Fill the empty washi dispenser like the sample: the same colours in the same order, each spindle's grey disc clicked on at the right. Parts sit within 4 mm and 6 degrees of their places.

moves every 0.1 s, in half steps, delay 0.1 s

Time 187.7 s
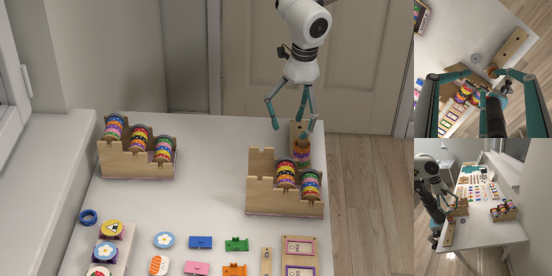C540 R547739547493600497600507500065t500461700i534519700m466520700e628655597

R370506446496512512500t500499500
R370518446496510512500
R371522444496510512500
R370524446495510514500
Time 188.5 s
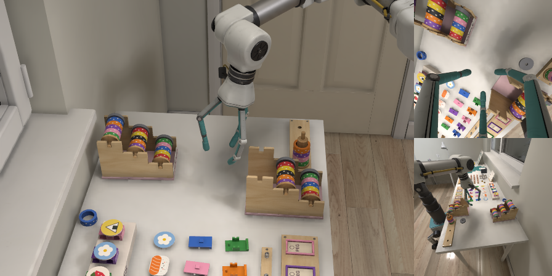C540 R503745531480598493597519488066t500460700i534519700m466520700e586661595

R372524447495510514500e400516456
R373524446495510514500e402514453
R372524447496510515500e406518448
R373524446496510515500
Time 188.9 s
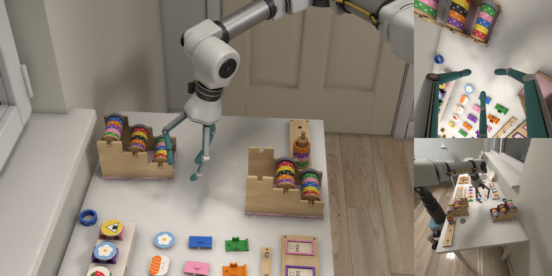C540 R482749522473596491595525482066t500460700i534519700m466520700e569663588

R373524446495510514500
R374524447495512514500
R378524449496510512500
R385522453496510512500
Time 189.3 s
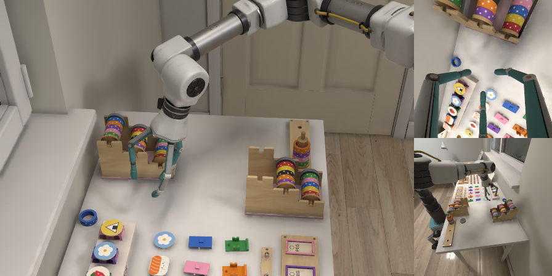C540 R460754514466594491592531475066t500460700i534519700m466520700e553667578

R409518461497508510500
R436510471
R465502483
R486500492499502504500
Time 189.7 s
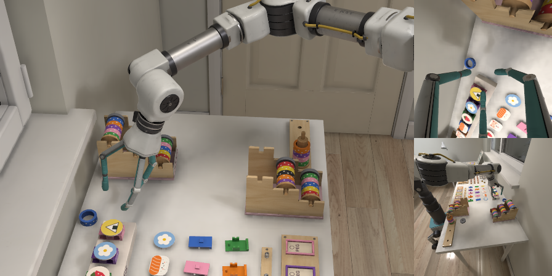C540 R445757508462592491589534471066t500460700i534519700m466520700e543671568

R498498496
hold
hold
hold
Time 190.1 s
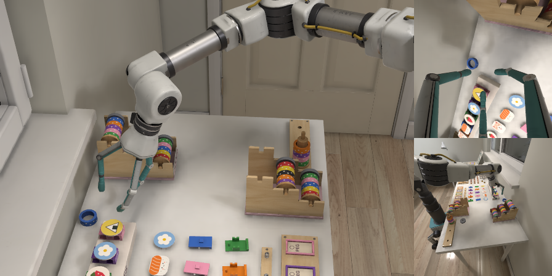C540 R443757508460591490589535470066t500460700i534519700m466520700e542671567

hold
hold
R506498499
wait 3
R502496497
hold
hold
Rt500506502i498500501m502499501
Rt500530505i492498506m508495505
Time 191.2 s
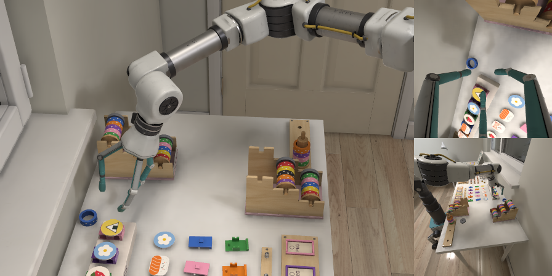C540 R444757508460591490589535470066t500460700i534519700m466520700e542671567

Rt500564501i476492511m521487511
Rt500589485i468488511m528482511
Rt500585470i469488506m527483506
Rt500550476
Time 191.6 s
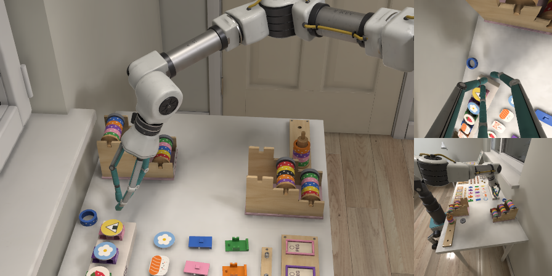C540 R444757507460591490589535470031t500524702i516514711m482510711e542671567

Ri492496499m509495499
Rt500508493i495497499m503500500
Rt500506495m502501500
R496500499e494496495
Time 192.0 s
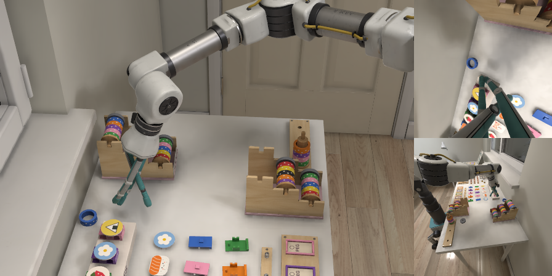C540 R444757507460591490589535470045t500575677i499509713m499497712e542671567

R482504501e487502485
R455512503e475506471
R427520507e460520450
R413530509500498500500e454532435
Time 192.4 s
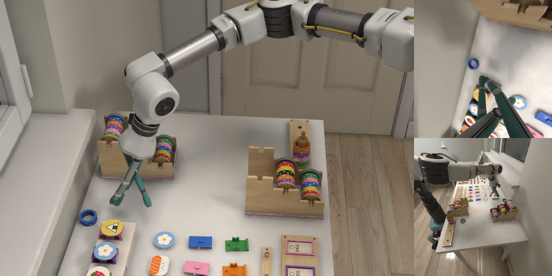C540 R441758508461591490589535470048t500579673i498508713m499497712e541671565

R412534506
R434534505
R462532504502500501500
R484524501
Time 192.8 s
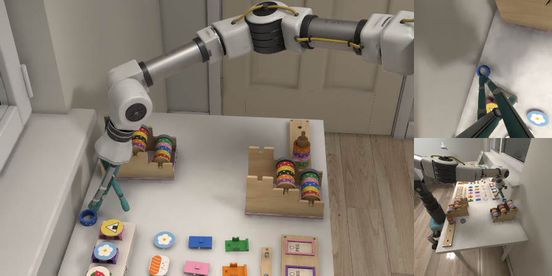C540 R427763509462592490589534471048t500579673i498508713m499497712e534675555

R497512500
hold
hold
hold
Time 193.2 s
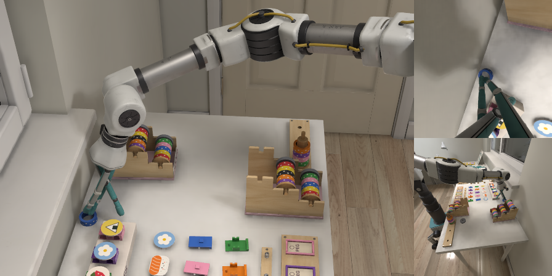C540 R425767509461592490589535471048t500579673i498508713m499497712e532677552

R501502498
R501510498500500503500
R501516496
R502520497
R502518497
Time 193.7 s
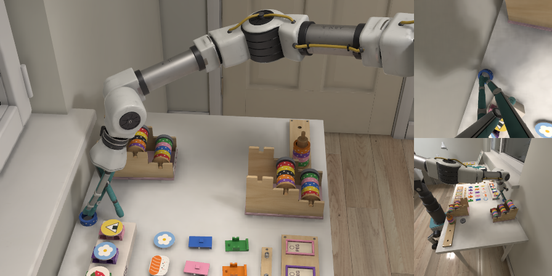C540 R424768509460591490589536471048t500579673i498508713m499497712e532678552

R506516499
R513508500
R527502501
R543498503
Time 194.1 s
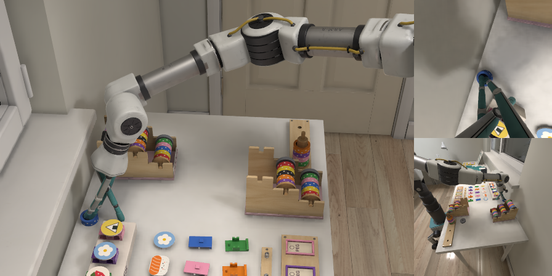C540 R425772509460591491589536471048t500579673i498508713m499497712e532680552

R556496503
R562496502
R560496501
R552496502
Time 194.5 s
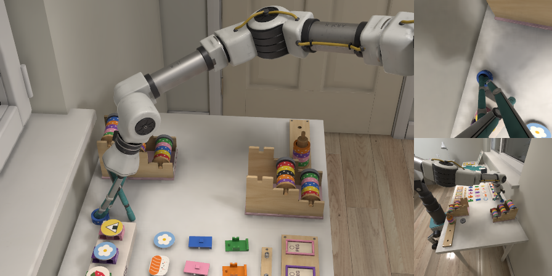C540 R432772510460591491589536471048t500579673i498508713m499497712e536678558

R542494502
R531484499
R527472498
R539460495
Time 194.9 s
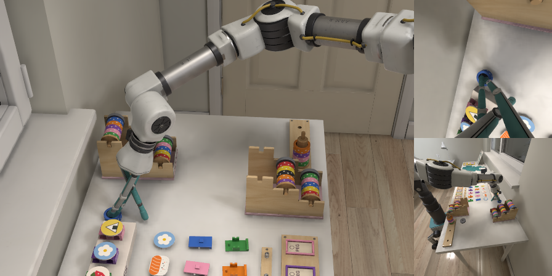C540 R439771510460591491589536471048t500579673i498508713m499497712e540677563

R553456493
R556464493
R546474495
R529486495
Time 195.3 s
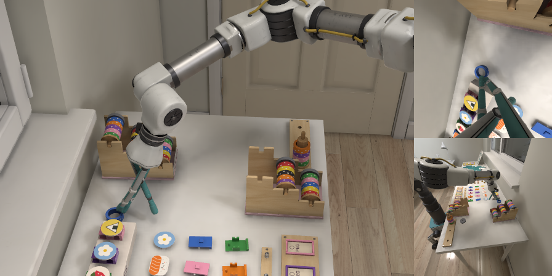C540 R446765510460591491589536471048t500579673i498508713m499497712e544674568

hold
hold
hold
hold
Rt500492507i503500500m497505501
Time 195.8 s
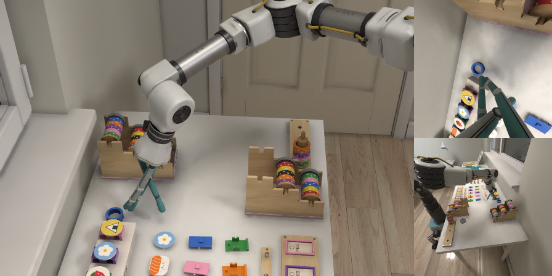C540 R450764509460591491589536471048t500579673i498508713m499497712e546673570

Rt500455529i525510502m476517503
Rt500409540i551523499m451532500
Rt500372527i565530492m437538492
Rt500377500i557527487m446532487
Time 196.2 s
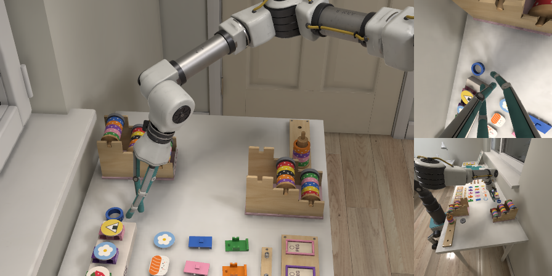C540 R450764509460591491589536471047t500512710i532523714m466519715e546673570

Rt500423489i540520487m461523487
Rt500459488m480512492
Rt500485494i509505496
hold
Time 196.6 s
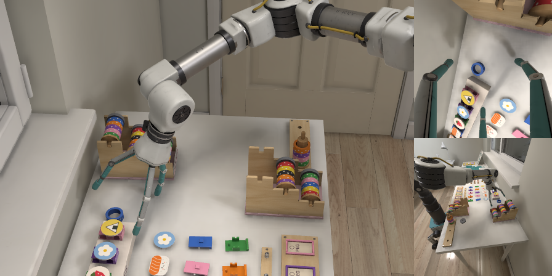C540 R450764509460591491589536471175t500407702i582547701m418547701e545673570

R501494498498504499500t500504499i496498499m504498499
R501490498498510496500t500511500i491495500m509495500
R500482497498520493500t500512500i490494500m509495500
R498476496497530490500t500511500i490494500m509495500
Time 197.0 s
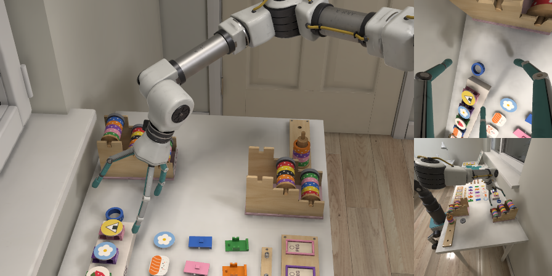C540 R449763509461592491588535468163t500412700i576544700m424544700e545673570

R496474495495536486500t500511500i491495500m509495500e479486481
R495476496494542485500t500512500i490495500m509495500
R491480498494542485500t500511500i490495500m509495500
R490484497495544486500t500511500i490494500m509495500
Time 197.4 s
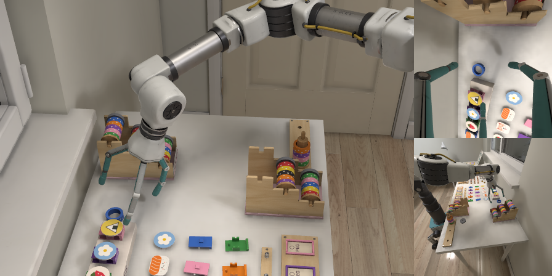C540 R449760509466594496582527450135t500427700i564537700m435537700e542671567

R487488497495544486500t500512500i491494500m509495500
R487494497494544485500t500511500i491494500m509495500
R484500498494542485500t500511500i490494500m509495500
R484504498494542485500t500512500i490494500m509495500
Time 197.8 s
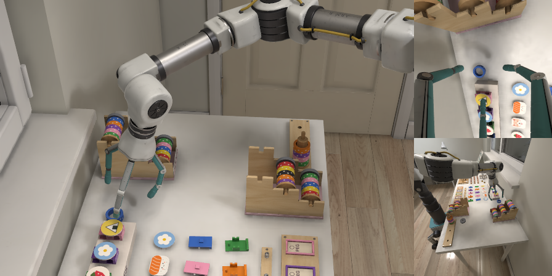C540 R447759509473596500569519431108t500441700i552530700m446531700e538670562

R481508498495542484500t500512500i490494500m509494500
R478512499495544486500t500512500i490494500m510494500
R476516499495544486500t500505500i490494500m510494500
R473522499495544486500t500505500i496498500m509495500
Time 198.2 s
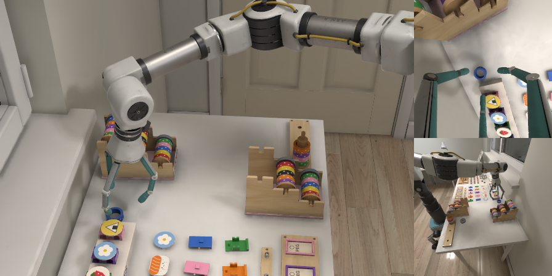C540 R444761510482598502552511415079t500457700i540523700m458524700e533672555

R474526501494542485500t500503500i496498500m505498500
R477528500494542485500i497499499m502499499
R483526499495540486500t500509499i487493498m510494498
R490522500496534489500t500501500i499500500m501499500
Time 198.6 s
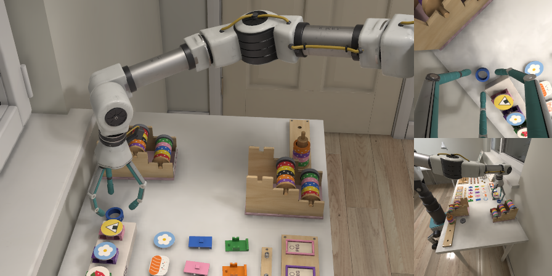C540 R440766510491600501531504405067t500460700i534520699m465520699e528675545

R496522499498524493500
R498522499498514496500
R501518498
Ri501500500
